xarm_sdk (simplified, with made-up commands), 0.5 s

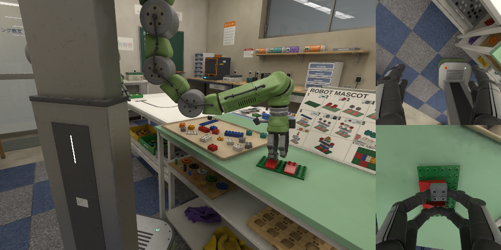R 102 -646 51, -4 -13 -99, 94 -34 0, 25, tips 19 -19 146, 18 22 146, -18 4 141, -18 -6 142. L 396 230 157, 0 0 -100, 0 -100 0, 126, tips 18 74 147, 18 -74 147, -18 -74 147, -18 74 147. Base. Camera -630 -495 369, 92 25 -30, 27 -96 1
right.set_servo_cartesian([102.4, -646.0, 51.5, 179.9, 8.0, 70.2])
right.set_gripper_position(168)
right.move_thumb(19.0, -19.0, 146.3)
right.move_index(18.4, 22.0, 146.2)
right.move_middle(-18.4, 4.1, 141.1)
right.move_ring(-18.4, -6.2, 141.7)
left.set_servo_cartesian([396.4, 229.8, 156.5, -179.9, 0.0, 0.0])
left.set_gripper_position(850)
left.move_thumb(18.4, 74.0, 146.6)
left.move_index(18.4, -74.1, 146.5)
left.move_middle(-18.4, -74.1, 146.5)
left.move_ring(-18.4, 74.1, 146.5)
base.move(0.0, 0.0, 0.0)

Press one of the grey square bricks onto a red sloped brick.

right.set_servo_cartesian([104.6, -647.3, 47.1, 179.9, 8.0, 70.2])
right.set_gripper_position(68)
right.move_thumb(18.8, 5.7, 134.9)
right.move_index(18.4, -14.9, 128.3)
right.move_middle(-18.4, -13.8, 130.6)
right.move_ring(-18.4, 12.9, 131.3)
left.set_servo_cartesian([396.4, 229.3, 156.7, -179.9, 0.0, 0.0])
